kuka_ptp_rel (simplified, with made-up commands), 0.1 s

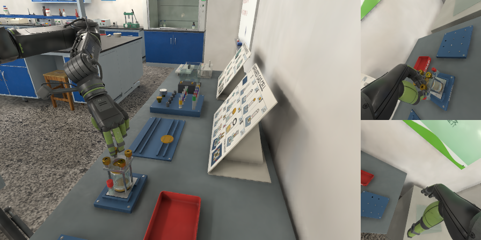R joints 117 37 -76 94 82 -98 56, 502 -148 423, 0 0 -100, 100 0 0, 96, tips 15 -12 123, 21 106 124, 4 106 125, -13 107 122, -28 104 102. L joints 111 78 -121 129 56 -47 40, 433 273 135, 11 6 -99, -91 40 -8, 9, tips 15 -34 124, 25 -58 126, 5 -58 125, -10 -42 56, -22 -41 51. Torso joints 450. Base. Camera 787 -55 467, -38 79 -48, 90 44 1

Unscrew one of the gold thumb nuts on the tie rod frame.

R: PTP_REL {A1 -0.10, A2 0.06, A3 -0.04, A4 0.12, A5 -0.06, A6 0.08, A7 0.06}
L: PTP_REL {A1 -1.20, A2 -3.67, A3 0.69, A4 1.41, A5 -4.17, A6 -8.59, A7 13.25}
L: GRIP(0.0)
SET_torso({t1 0.9})
